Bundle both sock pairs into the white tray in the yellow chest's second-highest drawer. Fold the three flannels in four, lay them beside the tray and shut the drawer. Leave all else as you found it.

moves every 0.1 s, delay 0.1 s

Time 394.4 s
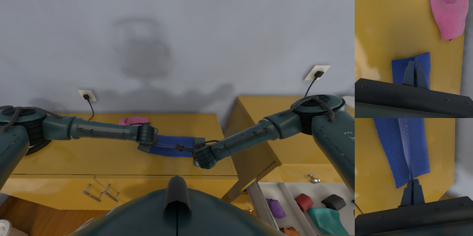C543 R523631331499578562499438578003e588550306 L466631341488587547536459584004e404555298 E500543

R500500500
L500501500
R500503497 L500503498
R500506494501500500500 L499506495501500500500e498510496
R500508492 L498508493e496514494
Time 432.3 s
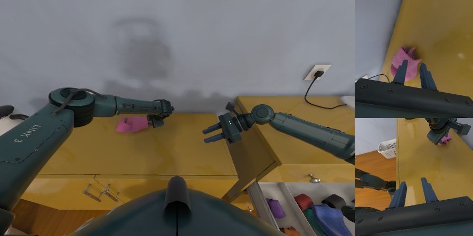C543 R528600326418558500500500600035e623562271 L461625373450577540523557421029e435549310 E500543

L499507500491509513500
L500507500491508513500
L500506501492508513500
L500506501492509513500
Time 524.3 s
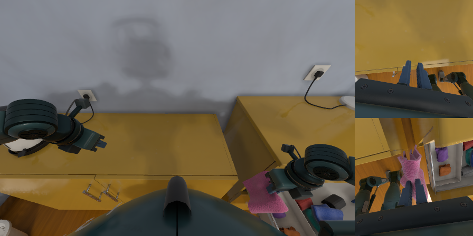C543 R584620281500600501600500501009e636543232 L433590310500593538594512469015e368543250 E500543

R534514479e492499457
R535514480500500497500e491499459
R536513481
R537511483499500497500
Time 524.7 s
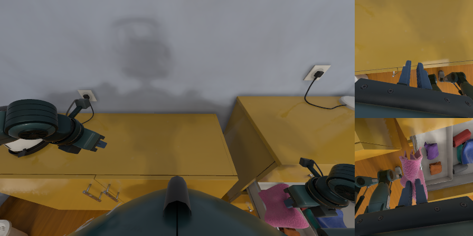C543 R601626272504600501600496501009e632543210 L433590310500593538594512469015e368543250 E500543

R540509488499500494500
R543509493500500492500e494499487
R545508497500500491500e497499491
R546506499500501490500e498500495
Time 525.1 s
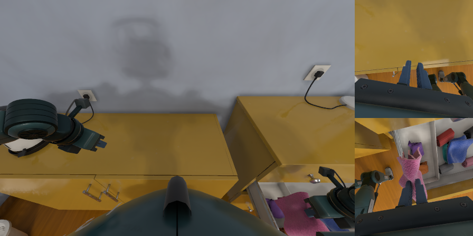C543 R616630268512599500599488501009e630542204 L433590310500593538594513469015e368543250 E500543

R547506500500500490500
R547506500500500490500
R546506499500500491500
R547505500500500491500e501501503
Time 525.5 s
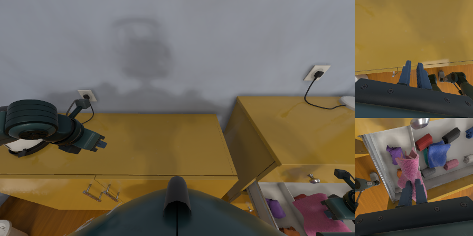C543 R639634268527596500596473501009e630541205 L433591310500593538594512469015e368543250 E500543

R547506500500500491500e502503505
R548508500500500490500e503503508
R548509500500500489500e504502511
R549510502500500489500e506502517
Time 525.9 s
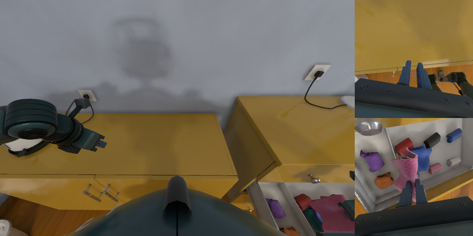C543 R657636269538593500593462501009e631542207 L433590310500593538594513469015e368543250 E500543

R550511501500500489500e508499524
R552512501500500489500e510493531
R552512501500500489500e510493537
R551512502500500489500e508498541
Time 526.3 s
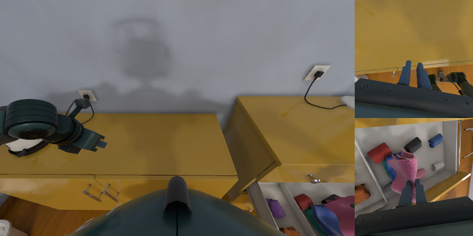C543 R681642269553585500585447501009e635540221 L433590310500593538594513469015e368543250 E500543

R550512503501500489500e506504542
R546511502501500489500
R529507501500500493500
R510502501
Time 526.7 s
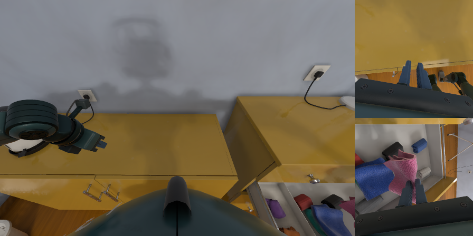C543 R699647270564577501577436500009e636543234 L433591310500593538594513469015e368543250 E500543

hold
hold
hold
hold
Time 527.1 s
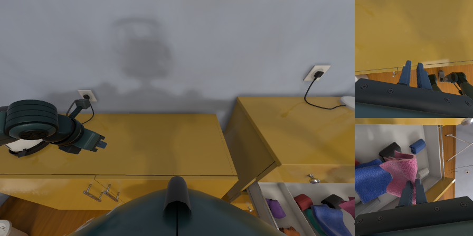C543 R700647271564577501577436500009e636544236 L433591310500593538594513469015e368543250 E500543

hold
hold
hold
hold
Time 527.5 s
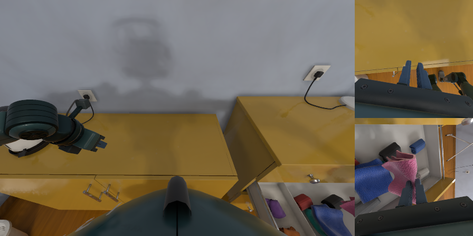C543 R700647271564577501577436500009e636544236 L433591310500593538594513469015e368543250 E500543

hold
hold
hold
hold
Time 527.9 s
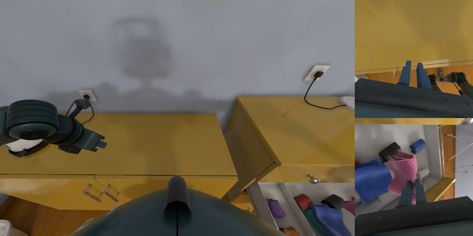C543 R700647271564577501577436500009e636544236 L433591310500593538594513469015e368543250 E500543

hold
hold
hold
hold
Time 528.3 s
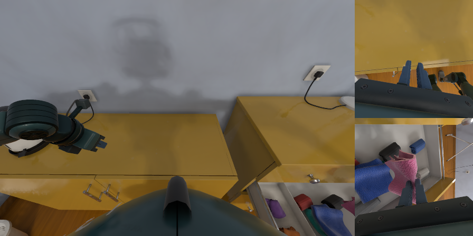C543 R700647270564577501577436500009e636544236 L433591310500593538594513469015e368543250 E500543

hold
hold
hold
hold
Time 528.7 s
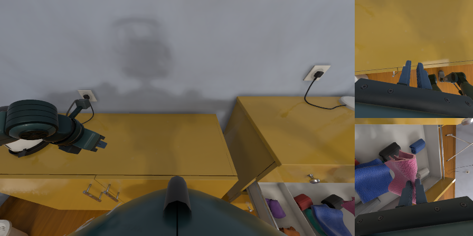C543 R700647271564577501577436500009e636544236 L433591310500593538594513469015e368543250 E500543

hold
hold
hold
hold
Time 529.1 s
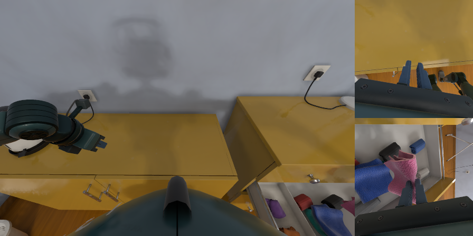C543 R700647271564577501577436500009e636544236 L433591310500593538594513469015e368543250 E500543

hold
hold
hold
hold
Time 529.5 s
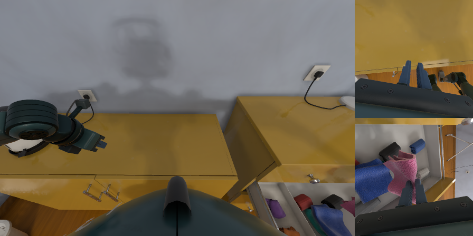C543 R700647271564577501577436500009e636544236 L433591310500593538594513469015e368543250 E500543

hold
hold
hold
hold
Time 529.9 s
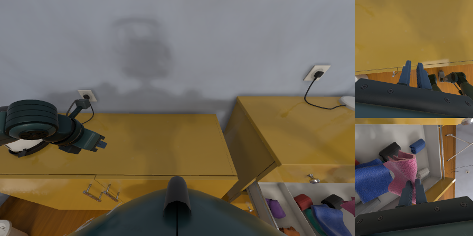C543 R700647271564577501577436500009e636544236 L433591310500593538594513469015e368543250 E500543

hold
R506510499503500498500
R512520498506500497500
R514523499506499497500
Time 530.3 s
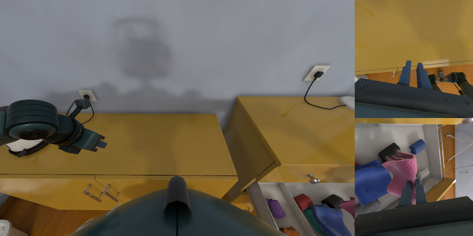C543 R701650270566575503576435498009e636545238 L433591310500593538594512469015e368543251 E500543

R512522499506499498500e495521517
R508520498505500499500e495521510
R505519497e495521507
R503517500502500500500
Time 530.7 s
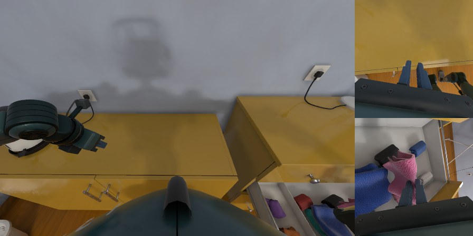C543 R706659269567574509574433494009e634553246 L433591310500593538594512469015e368543250 E500543

R501517499502500500500
R500515500502500499500
R497513500
R493510500501500500500
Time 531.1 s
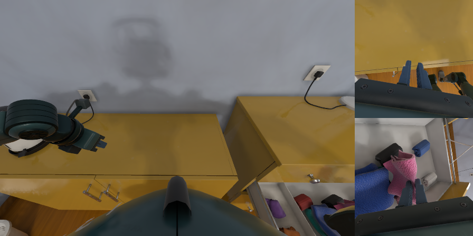C543 R706666269567573511574433492009e632561249 L433591310500593538594513469015e368543250 E500543

R488507500501500502500
R485505501
R484503501500500501500
R482504501500500502500
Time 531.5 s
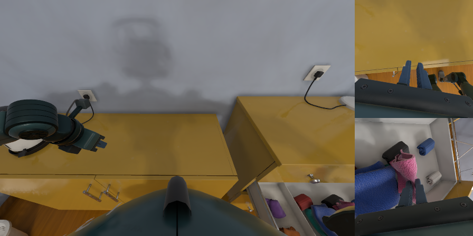C543 R701669269566574511575435492009e632562248 L433591310500593538594513469015e368543250 E500543

R483503501500500502500
R483504501500500502500
R483504501500500502500
R483504501500500502500
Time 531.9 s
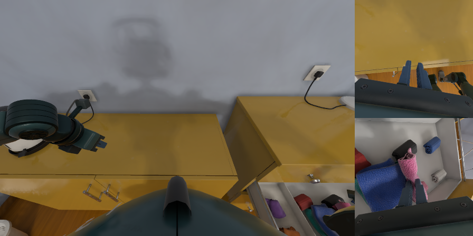C543 R693671269564576511577437492009e632560247 L433591310500593538594513469015e368543250 E500543

R484505501500499503500
R484505501500499503500
R484505500500500503500
R483505501500500503500
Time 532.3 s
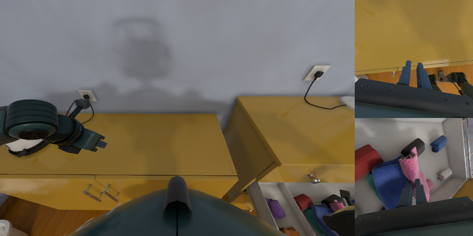C543 R686672270561579512579440493009e633559247 L433591310500593538594513469015e368543250 E500543

R485505501
R490503501
R496501500500500501500
R500500500
